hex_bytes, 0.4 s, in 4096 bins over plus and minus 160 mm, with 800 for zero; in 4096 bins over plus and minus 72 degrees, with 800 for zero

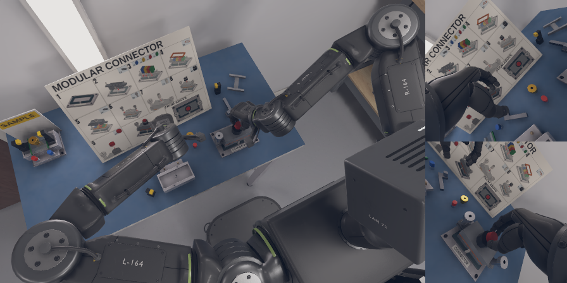R 113 745 337, 4 100 -1, -65 4 76, 16, tips 12 26 105, 20 54 105, 5 54 105, -9 35 47, -18 35 42. L -96 735 300, 0 100 0, 34 0 -94, 45, tips 13 -11 104, 20 -68 105, 5 -68 105, -8 -34 55, -18 -33 50. Base. Camera 1711, 4 94 35, 100 -4 0

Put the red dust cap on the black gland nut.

80580381D7CC80B801FD780080080080080080080080080080080080080080080080080080080080080070B800800800800800800800800800800800800800800800800800800
